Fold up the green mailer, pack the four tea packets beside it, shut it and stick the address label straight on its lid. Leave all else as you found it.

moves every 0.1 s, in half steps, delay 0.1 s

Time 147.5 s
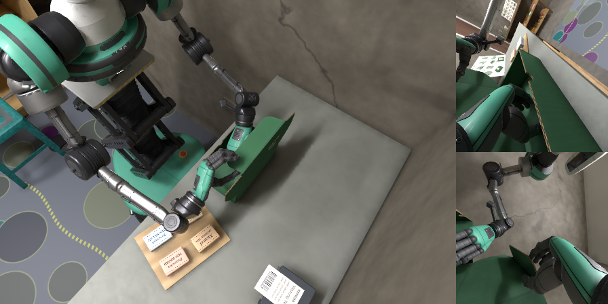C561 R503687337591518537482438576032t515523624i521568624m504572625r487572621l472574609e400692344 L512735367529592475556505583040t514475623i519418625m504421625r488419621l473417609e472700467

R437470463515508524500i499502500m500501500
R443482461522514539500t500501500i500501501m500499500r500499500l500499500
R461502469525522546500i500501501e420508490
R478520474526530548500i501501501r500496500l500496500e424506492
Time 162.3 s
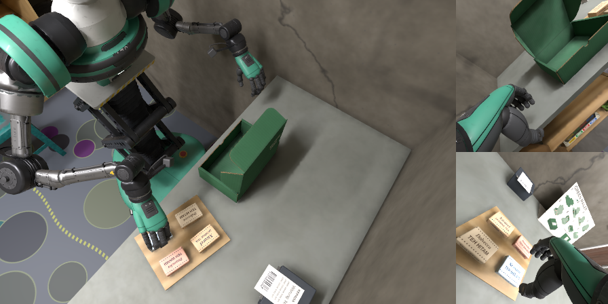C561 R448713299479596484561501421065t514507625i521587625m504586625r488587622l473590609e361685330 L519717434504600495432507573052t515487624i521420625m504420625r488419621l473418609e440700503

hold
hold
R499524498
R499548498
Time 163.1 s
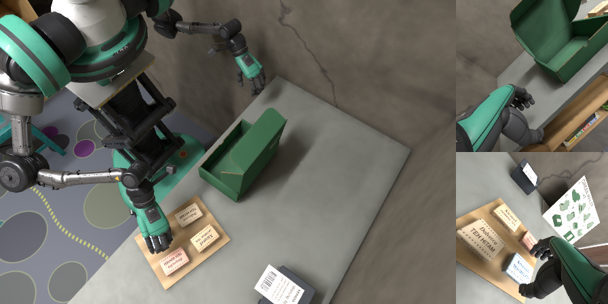C561 R448725298478596484561501421065t514507625i521587625m504586625r488587622l473590609e359687333 L519717434504600495432507573052t515487624i521420625m504420625r488419621l473418609e440700503

R500536500t501502500
R500524500t501506500i500496500m500498500
R500514500t500499500i500499500m500499500l500499500
R498506501t500504500i500497500m500498500
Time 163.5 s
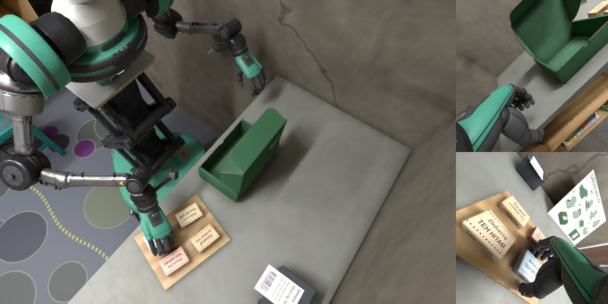C561 R448734298478596483561500421062t515509625i521585625m504585625r488586622l473588610e359689335 L519717434504600495432507573052t515487624i521420625m504420625r488419621l473418609e440700503

Rt500498500i501501500m500501500l500501499
Rt500501500i501497500m500497500r500497500l500499500
Rt500506500i501491500m500495500r500492500l500493500
Rt500509500i501494500r499490500l500495500 L500500500
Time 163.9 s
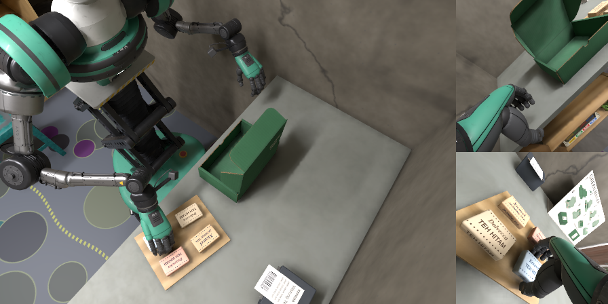C561 R448734298479596483561499421060t515510625i520585625m504585625r488586622l473588609e358689335 L519717434504600495432507573052t515487624i521420625m504420625r488419621l473418609e440700503

Rt500503500m500495500r499495500l500496500
Rt500503500i500495500m500495500r500496500l500496500
Rt500503499
hold
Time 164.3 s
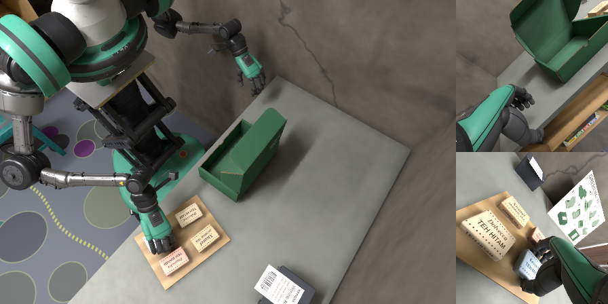C561 R448734298479596483561499421051t515515625i521583625m504578625r487578622l473581609e358689335 L519717434504600495432507573052t515487624i521420625m504420625r488419621l473418609e440700503

hold
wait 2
Rt499501500i501499500r500498500l500498500
Rt500506499i500496500m500497499
Rt500511499i500493500m500496499
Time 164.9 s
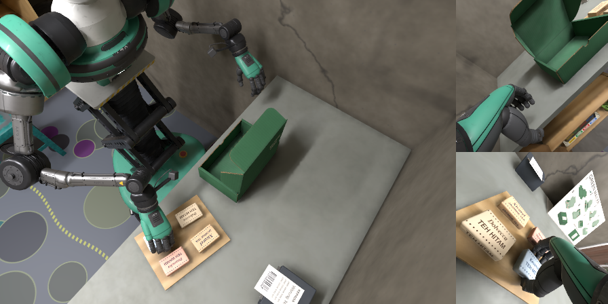C561 R448734298479596483561499421048t516517624i520583625m504577626r488576622l473577609e358689335 L519717434504600495432507573052t515487624i521420625m504420625r488419621l473418609e440700503

Rt500513498i500492500m500496499
R498502501m500496499r500498500l500499500
R498496501t500510498i501492499m500495499r500497500l500498500
R498482501t500508499r500496500l500497500
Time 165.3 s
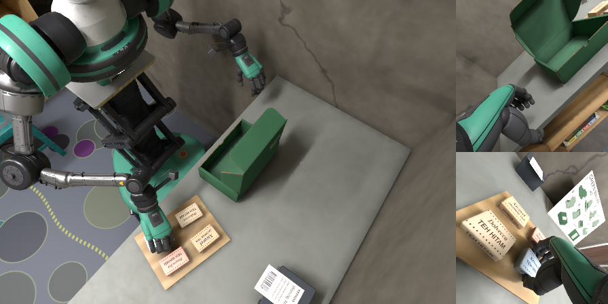C561 R448734298478596483561499421038t516525623i520580625m504575625r488575622l473576609e358689335 L519717434504600495432507573052t515487624i521420625m504420625r488419621l473418609e440700503

R499454498t499505500i500495500m500495500r500496500l500497500
R500430500t499503500i500497500r500496500l500497500
R500426500t499500500i500499500m500497500r500496500
R500438500t499502500i500499500m500497500r500496500l500498500
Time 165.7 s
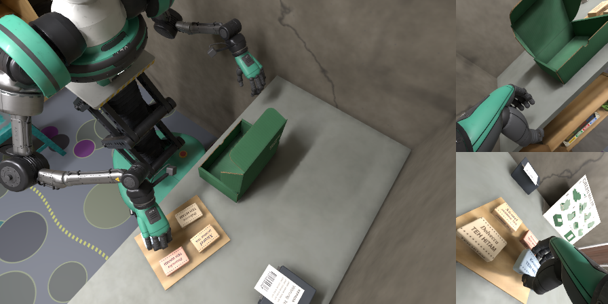C561 R448723298478596483561500421036t516524624i521576625m504572625r487572622l472572609e359688333 L519717434504600495432507573052t515487624i521420625m504420625r488419621l473418609e440700503

R500464500l500498500
Rt499502499
Rt499503499
hold
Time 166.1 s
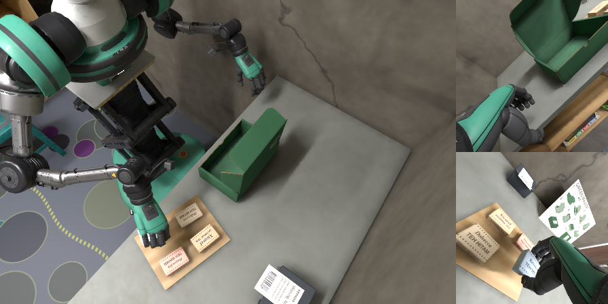C561 R448717298478596483561500421038t516521624i521576625m504571626r487570622l472570609e360686331 L519717434504600495432507573052t515487624i521420625m504420625r488419621l473418609e440700503

R500500503500496500500t499503500
R505496514500482500500
R512494529500464500500e477482490
R518492544500446500500
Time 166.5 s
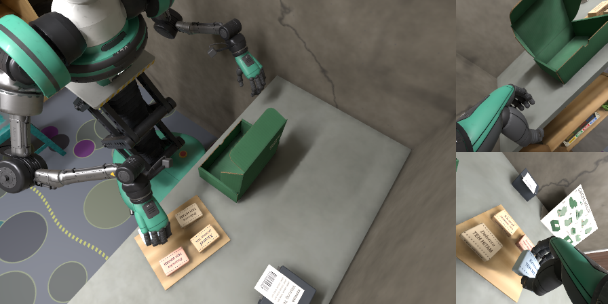C561 R449716300480596481568500427039t516520625i521576625m504571626r487570622l472570609e359686331 L519717434504600495432507573052t515487624i521420625m504420625r488419621l473418609e440700503

R523490553500430500500
R525488559502424499500i500501500
R525488559502422499500t499503499
R525488559502420499500
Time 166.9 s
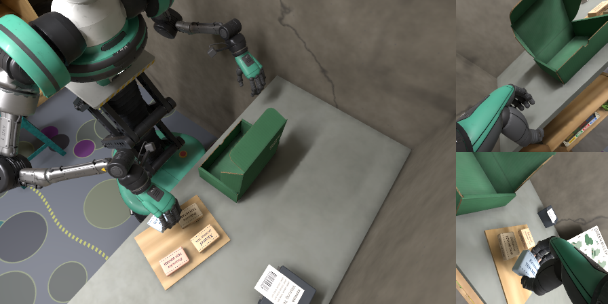C561 R454714311491596474595501469039t516520625i521576625m504571626r487570622l472570609e352680328 L519717434504600495432507573052t515487624i521420625m504420625r488419621l473418609e440700503

R525488559502420499500
R526488558502420499500t499503500
R526488558502420499500
R527486559502420499500
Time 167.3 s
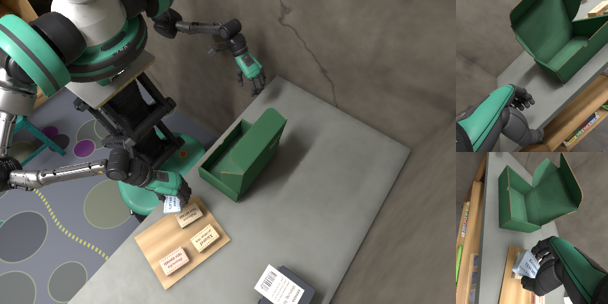C561 R460712324507596473596501528039t516520625i521577625m504571626r487570622l472570609e351674324 L519717434504600495432507573052t515487624i521420625m504420625r488419621l473418609e440700503

R531486561502422499500
R542488571502428499500
R556490583502440499500
R566494591502466499500
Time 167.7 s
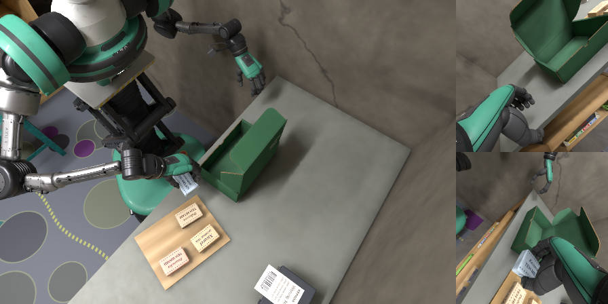C561 R469710339520596481568501574039t516520625i521577625m504571626r487570622l472570609e361675322 L519717434505600495432507573052t515487624i521420625m504420625r488419621l473418609e440700503

R570496590500488500500
R572498588500498500500
R572498588
R573498590
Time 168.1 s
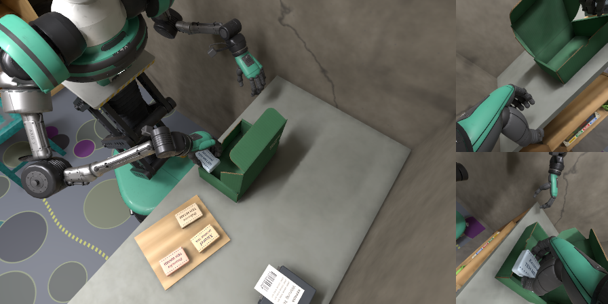C561 R484710358521596483560501580039t516520625i521577625m504571626r487570622l472570609e381682326 L519717434504600495432507573052t515487624i521420625m504420625r488419621l473418609e440700503

R575498586
R583498573
R591502554
R583520527
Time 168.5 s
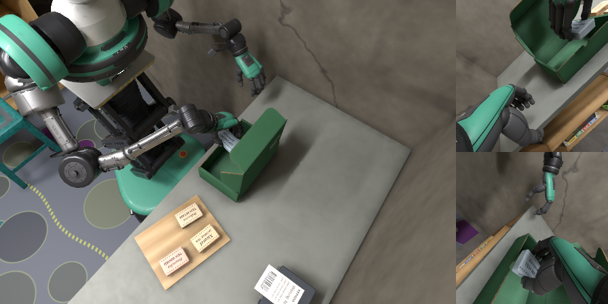C561 R502709375521596484560500580039t516520625i521577625m504571626r487570622l472570609e401684335 L519717434504600495432507573052t515487624i521420625m504420625r488419621l473418609e440700503

R569542505
R544562492
R522574489
R508574491
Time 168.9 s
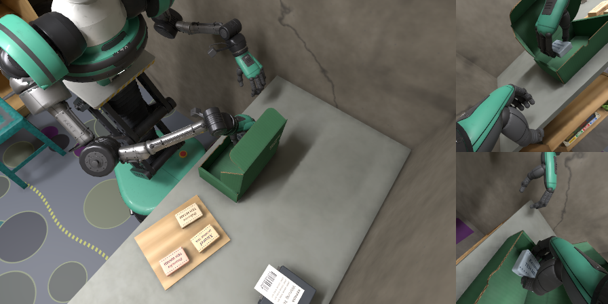C561 R514720377521596483560501580039t516520625i521577625m504571626r487570622l472570609e412683342 L519717434504600495432507573052t515487624i521420625m504420625r488419621l473418609e440700503

R504564495
R502552496
R500542497
R500524497t499501499m500501499r500500499l500502500
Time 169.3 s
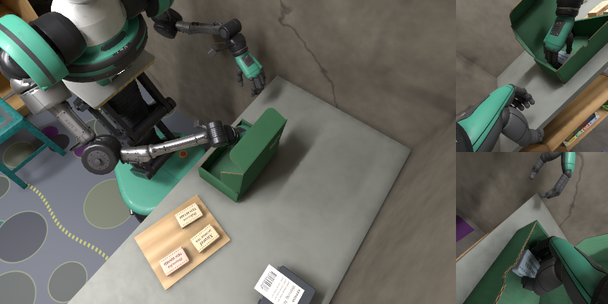C561 R515733376521596484560500580039t516520625i521577625m504571626r487570622l472570609e411686346 L519717434504600495432507573052t515487624i521420625m504420625r488419621l473418609e440700503

R500510500t499500499i500499500m500503499r500503499l500505500
Rt499493500i500504501m500509500r500511499l501511500
Rt499487500i500510500m500515500r501517500l500517500
Rt500485500i500512500r501516500
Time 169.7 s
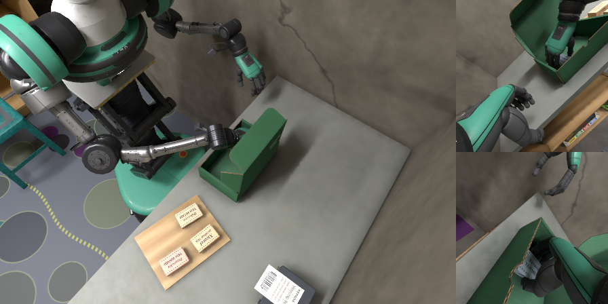C561 R515735376522596484560500580047t515516624i521578626m504577625r487577622l473578610e411686346 L519717434504600495432507573052t515487624i521420625m504420625r488419621l473418609e440700503

Rt500492500r500508500
Ri500503500l500502499
Rt500501500i500499500r500499500
Rr500499500
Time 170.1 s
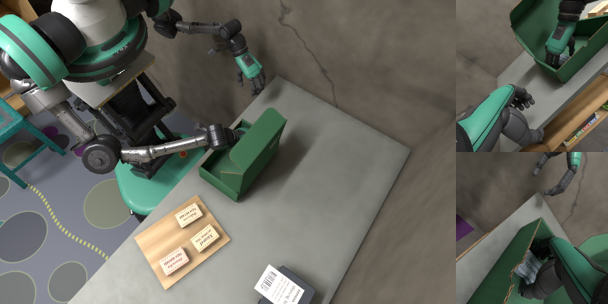C561 R515735376522596484560500580068t515506625i521588625m504587625r487589622l472588610e411686346 L519717434504600495432507573052t515487624i521420625m504420625r488419621l473418609e440700503

hold
hold
R500476500
R499452498
R497434500
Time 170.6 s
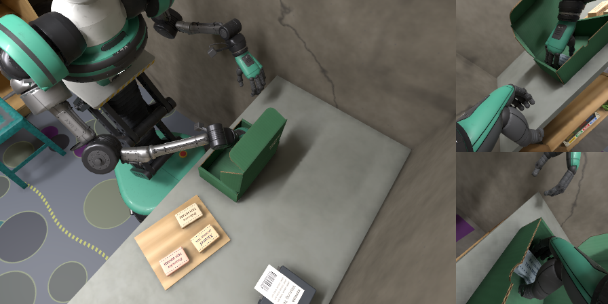C561 R515733376522596484560500580066t515506624i521587625m504587625r487588622l473586610e411686346 L519717434504600495432507573052t515487624i521420625m504420625r488419621l473418609e440700503

R492426503
R480416507
R463412508
R434440499
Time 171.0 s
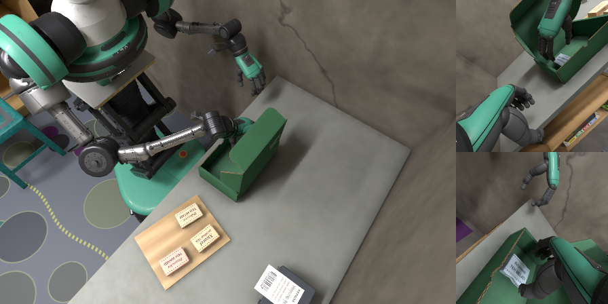C561 R513718376522596484560500580066t515506624i521587625m504587625r487588622l473586610e411683342 L519717434504600495432507573052t515487624i521420625m504420625r488419621l473418609e440700503

R411474485
R409496456
R418500432
R427502420
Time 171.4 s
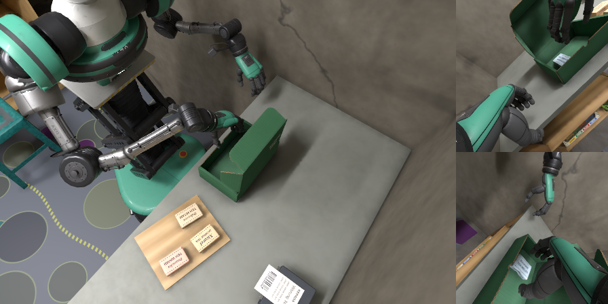C561 R497709373523596483560500580066t515506624i521587625m504587625r487588622l473586610e398684334 L519717434504600495432507573052t515487624i521420625m504420625r488419621l473418609e440700503

R430502415
R430502415
R430502415
R434502412501506502500
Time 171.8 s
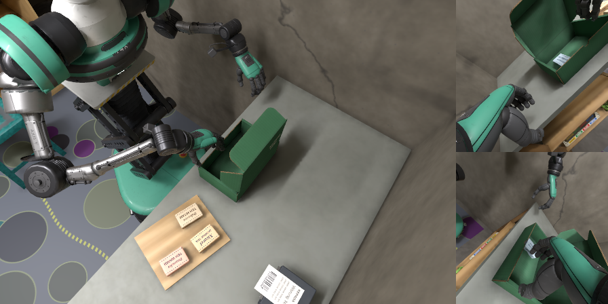C561 R482709355523596484560500580066t515506624i521587625m504587625r487588622l473586610e380681326 L519717434504600495432507573052t515487624i521420625m504420625r488419621l473418609e440700503

R444502412502516503500
R469504416505538506500
R496506422508560507500t500501500
R515506431508572507500
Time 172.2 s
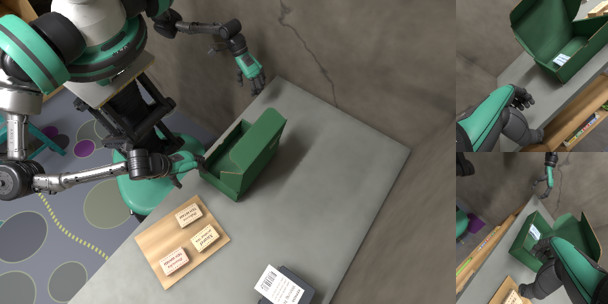C561 R470709336518597483571499571066t515506624i521587625m504587625r487588622l473586610e365676322 L519717434504600495432507573052t515487624i521420625m504420625r488419621l473418609e440700503

R524504439509574506500
R528504444511574504500
R527504442510576503500
R527502442508576501500
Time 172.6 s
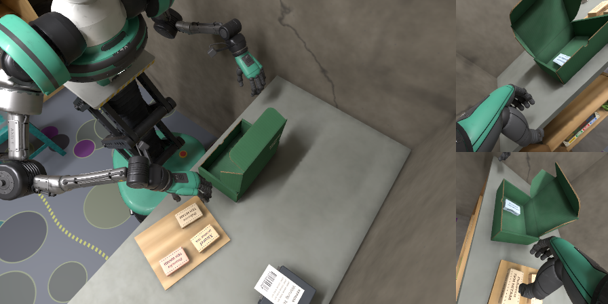C561 R473711323505599484597499525066t515507624i521587625m504587625r487588622l473586610e366677323 L519717434504600495432507573052t515487624i521420625m504420625r488419621l473418609e440700503

R525502443510574500500
R525504443509574498500
R525504443508576497500
R526504445509574496500
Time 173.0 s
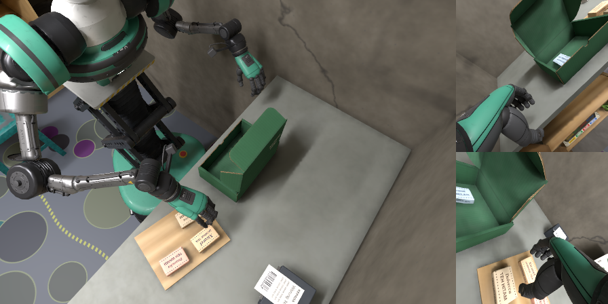C561 R478712310497600492595500470066t515507624i521587625m504587625r487588622l473586610e374681325 L519717434504600495432507573052t515487624i521420625m504420625r488419621l473418609e440700503

R523504448508570494500
R519502456506558495500
R514502469503542498500
R509500486500524497500
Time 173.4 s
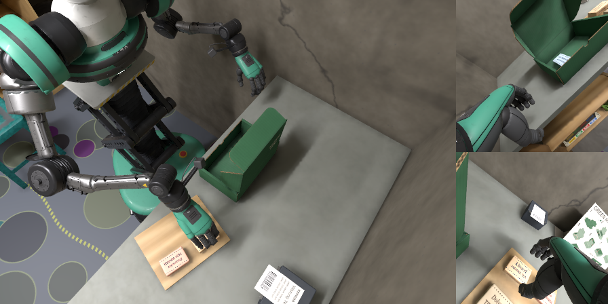C561 R482713299499600500569501428066t515507624i521587625m504587625r487588622l473586610e384684329 L519717434504600495432507573052t515487624i521420625m504420625r488419621l473418609e440700503

hold
R500500500
hold
R500504500
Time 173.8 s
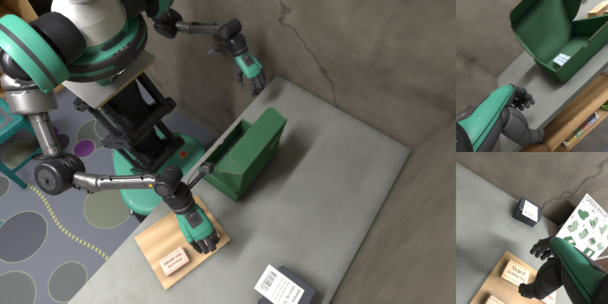C561 R484713297500600500561500421066t515507624i521587625m504587625r487588622l473586610e386685330 L519717434504600495432507573052t515487624i521420625m504420625r488419621l473418609e440700503

R501522502500496500500
R504546502500494500500
R504560502500494500500
R502564503500494500500
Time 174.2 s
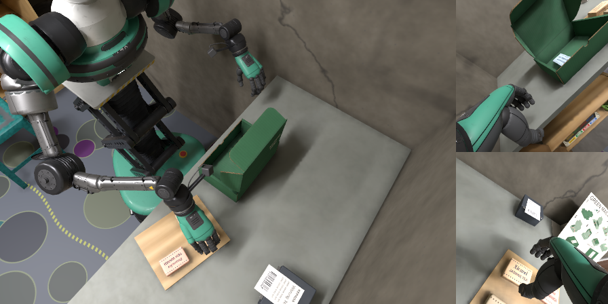C561 R484718297500600500563500422066t515507624i521587625m504587625r487588622l473586610e386686331 L519717434504600495432507573052t515487624i521420625m504420625r488419621l473418609e440700503

R501560502
R501550502t500501500i500498500m500498500r500498500l500502499
R500536500t500504500m500499500
R498524501t500501500m500498500
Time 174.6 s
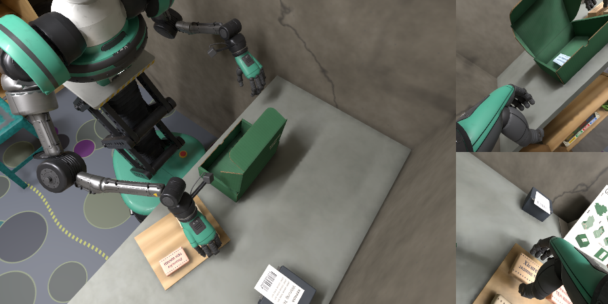C561 R484731298500600500565501424065t515507624i521587625m504587625r487588622l473586610e385688333 L519717434504600495432507573052t515487624i521420625m504420625r488419621l473418609e440700503

R500512500l499503499
Rl500499500
Rl499503499
Rt500503500i500497500m500497500r500497500
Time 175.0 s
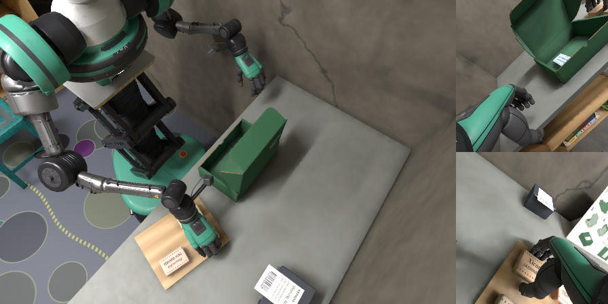C561 R484734298500600500565500424062t515508624i521585625m504585625r487586622l474584611e385689334 L519717434504600495432507573052t515487624i521420625m504420625r488419621l473418609e440700503

Rt500508500i500492500m500492500r500492500l498500498
Rt500502500i500499500m500499500r500494500
Rt500507500i500497500m500498500r500494500l499495499
Rt501511499i500495500m500497500r500495500l500496499
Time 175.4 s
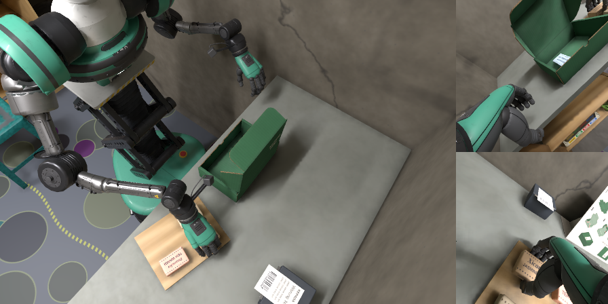C561 R484734298500600500565500424052t515513624i521580625m504580625r488580622l473582610e385689334 L519717434504600495432507573052t515487624i521420625m504420625r488419621l473418609e440700503

Rt501514498i500492499
Rt500512498i500492499m500495499r500496500l500496500
Rt500511498i500492499m500495499r500495500l500496500
R500498500m500495499r500495500l500496500
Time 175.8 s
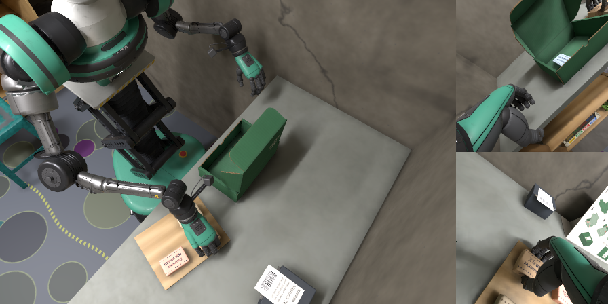C561 R484734298500600500565500424041t516522624i521577625m504578625r487576622l473577609e385689334 L519717434504600495432507573052t515487624i521420625m504420625r488419621l473418609e440700503

R500490500i500494500m500495500r500495500l500497500
R500476500t500506499l500497500
R500452500t500503500i500497500r500496500
R500430500t499502500l500497500
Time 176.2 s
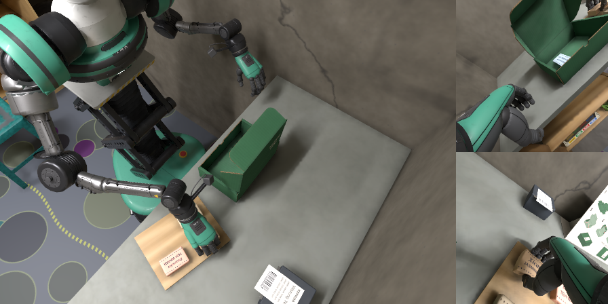C561 R484732298500600500565500424035t516524623i521573625m504575625r487572622l472573609e385689334 L519717434504600495432507573052t515487624i521420625m504420625r488419621l473418609e440700503

R498428501t499502500r500496499
R498440501t499502500i500498500
R500464500t499502500i500499500
Rt499502500m500499500l500499500
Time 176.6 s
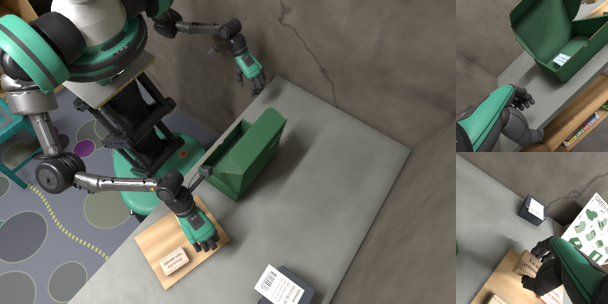C561 R484718298500600500565500424037t516521624i521573625m504574625r487570622l472570609e386686331 L519717434504600495432507573052t515487624i521420625m504420625r488419621l473418609e440700503

hold
Rt500502500
hold
R496498511500498500500
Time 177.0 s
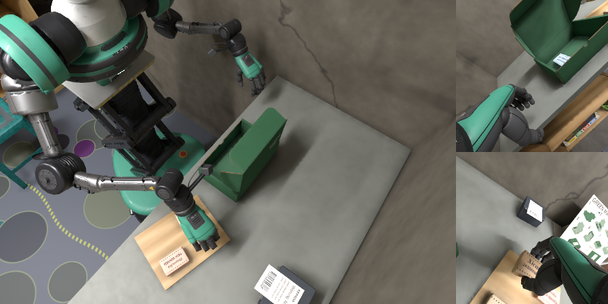C561 R484717298500600500565500424039t516520625i521573626m504574625r487569622l472570609e386686331 L519717434504600495432507573052t515487624i521420625m504420625r488419621l473418609e440700503

R486494531500494500500
R473488558500490500500e467506500
R462482586500486500500e456508501
R454480608500484500500
